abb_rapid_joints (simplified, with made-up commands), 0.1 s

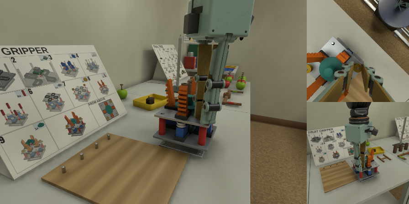R joints 25 41 117 0 22 144, 648 -281 128, 0 0 -100, -19 98 0, 25. Torso joints 158. Base. Camera 758 120 278, 3 -95 -31, -100 -3 2
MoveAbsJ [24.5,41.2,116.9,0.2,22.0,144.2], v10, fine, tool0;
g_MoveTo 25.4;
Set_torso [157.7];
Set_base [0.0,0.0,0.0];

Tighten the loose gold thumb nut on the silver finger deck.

MoveAbsJ [24.5,41.2,116.9,0.2,22.0,144.7], v10, fine, tool0;
g_MoveTo 40.4;
